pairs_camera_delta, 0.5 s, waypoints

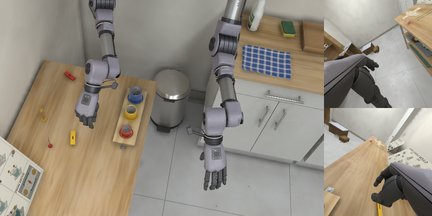R -281 59 1537, -6 65 75, -30 71 -64, 8, tips 15 30 124, 22 63 126, 5 44 74, -11 40 66, -27 37 59. L 157 234 1391, -10 57 81, -15 -82 56, 96, tips 15 12 123, 26 -105 124, 5 -106 125, -16 -106 122, -40 -102 103. Base. Camera 1452, 10 -57 -81

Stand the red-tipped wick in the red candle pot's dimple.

R: position x=-74 y=+8 z=-15 rotation rx=-3.1 ry=+20.1 rz=+29.5 thumb thumb_x=+0 thumb_y=-1 thumb_z=+0 index index_x=+0 index_y=+0 index_z=+0 middle middle_x=+0 middle_y=+0 middle_z=-1 ring ring_x=+0 ring_y=+0 ring_z=+0 little little_x=+0 little_y=+0 little_z=-1 | L: position x=+0 y=+0 z=+0
